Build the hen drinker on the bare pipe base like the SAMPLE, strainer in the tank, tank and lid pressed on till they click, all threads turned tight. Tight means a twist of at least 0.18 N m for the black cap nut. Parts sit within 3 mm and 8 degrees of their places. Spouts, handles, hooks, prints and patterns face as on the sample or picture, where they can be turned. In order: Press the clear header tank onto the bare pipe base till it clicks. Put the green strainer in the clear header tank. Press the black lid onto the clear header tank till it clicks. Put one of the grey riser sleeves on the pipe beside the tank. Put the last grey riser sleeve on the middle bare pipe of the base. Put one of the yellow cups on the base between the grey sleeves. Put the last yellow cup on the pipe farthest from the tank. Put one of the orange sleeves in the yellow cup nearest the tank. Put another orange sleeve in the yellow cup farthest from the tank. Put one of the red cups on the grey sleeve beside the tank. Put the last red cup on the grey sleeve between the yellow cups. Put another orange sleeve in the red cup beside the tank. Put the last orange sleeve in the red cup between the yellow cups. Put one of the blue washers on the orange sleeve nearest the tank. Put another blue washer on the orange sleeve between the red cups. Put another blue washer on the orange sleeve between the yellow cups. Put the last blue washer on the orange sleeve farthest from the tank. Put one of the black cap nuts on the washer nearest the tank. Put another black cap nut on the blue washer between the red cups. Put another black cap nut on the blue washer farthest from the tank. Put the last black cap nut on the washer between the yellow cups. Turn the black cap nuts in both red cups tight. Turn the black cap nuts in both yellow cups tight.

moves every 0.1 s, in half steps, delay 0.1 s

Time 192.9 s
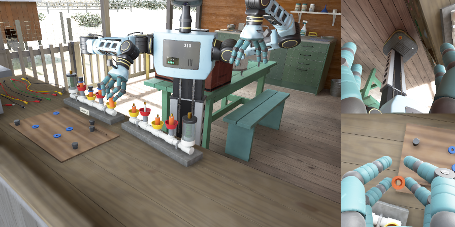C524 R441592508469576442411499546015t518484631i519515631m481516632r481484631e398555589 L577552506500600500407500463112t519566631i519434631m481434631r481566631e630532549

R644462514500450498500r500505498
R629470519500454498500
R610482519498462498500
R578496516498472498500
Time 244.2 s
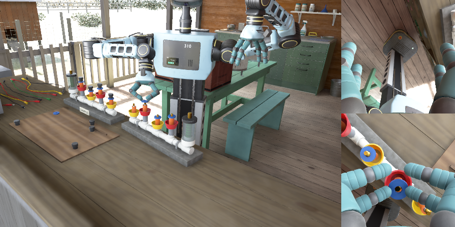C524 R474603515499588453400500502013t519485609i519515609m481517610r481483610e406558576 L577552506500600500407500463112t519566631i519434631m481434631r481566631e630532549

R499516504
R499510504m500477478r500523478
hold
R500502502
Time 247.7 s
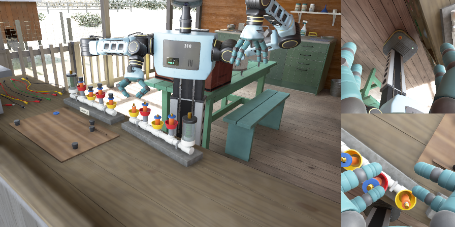C524 R458599517492588454402500518037t519473611i519527611m481527611r481473611e400557584 L577552506500600500407500462112t519566631i519434631m481434631r481566631e630532549

R359538532500548500500
R360540536500550500500
R361540540500550502500
R362540543500550502500
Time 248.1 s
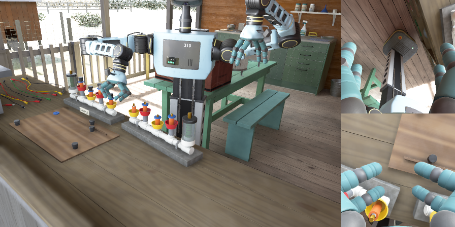C524 R435605521481588457410501543037t519473611i519527611m481527611r481473611e395558600 L577552506500600500407500462112t519566631i519434631m481434631r481566631e630532549

R363540547502548502500
R365540551502548502500
R366540554502548502500
R369540559500548502500
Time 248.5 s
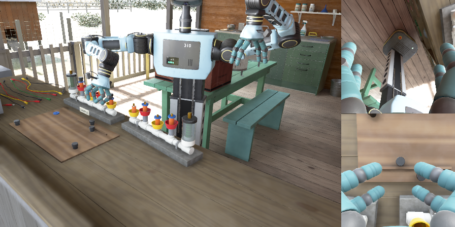C524 R413612528470589464424501565037t519473611i519527611m481527611r481473611e393559614 L577552506500600500407500462112t519566631i519434631m481434631r481566631e630532549

R371540561500548502500
R372540565500548502500
R373538570500548502500
R377538572500548500500
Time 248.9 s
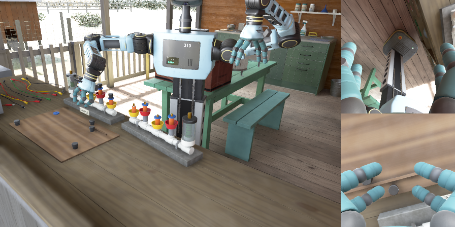C524 R392618538462588473444501583037t519473611i519527611m481527611r481473611e393558625 L577552506500600500407500462112t519566631i519434631m481434631r481566631e630532549

R380538575500548500500
R382540577502550500500
R383540580502550502500
R386540585502550502500
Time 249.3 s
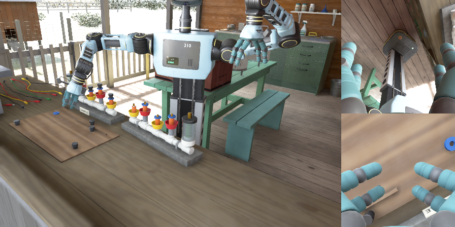C524 R370626551456589486471500596037t519473611i519527611m481527611r481473611e395557633 L577552506500600500407500462112t519566631i519434631m481434631r481566631e630532549

R388538587500548502500
R394538588500548502500
R406534580500544502500
R422530570500538502500
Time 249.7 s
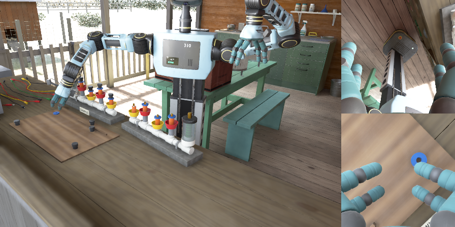C524 R353632564454589498496500600037t519473611i519527611m481527611r481473611e395557635 L577552506500600500407500462112t519566631i519434631m481434631r481566631e630532549

R442520553500528502500
R462514537500518502500
R479506522502510502500
R491502512
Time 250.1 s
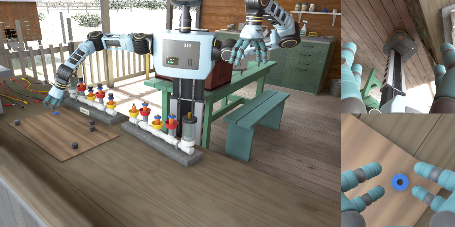C524 R345635571454588504509500600037t519473611i519527611m481527611r481473611e395557636 L577552506500600500407500462112t519566631i519434631m481434631r481566631e630532549

R499500506500502500500
hold
hold
hold
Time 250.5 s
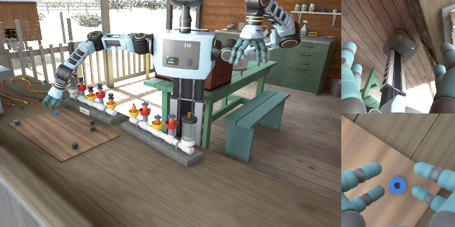C524 R344635572454588505510500599037t519473611i519527611m481527611r481473611e395557636 L577552506500600500407500463112t519566631i519434631m481434631r481566631e630532549

hold
hold
R502498500
R502498498
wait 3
R502516502
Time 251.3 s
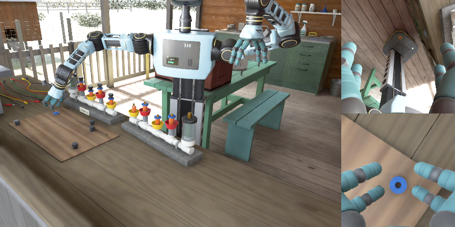C524 R344635571454588505510500599037t519473611i519527611m481527611r481473611e395557635 L577552506500600500407500463112t519566631i519434631m481434631r481566631e630532549

R502534502
R502542502
R504538501
R502522500
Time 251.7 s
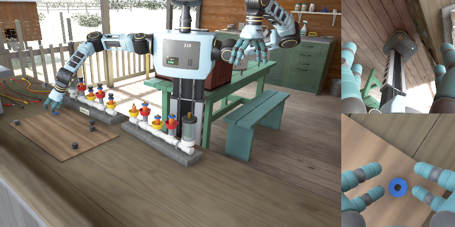C524 R344640571454589505510500599037t519473611i519527611m481527611r481473611e395558634 L577552506500600500407500462112t519566631i519434631m481434631r481566631e630532549

hold
hold
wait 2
Rt500504498i500496498m500496498r500504498
Rt500510498i500490498m500490498r500510498
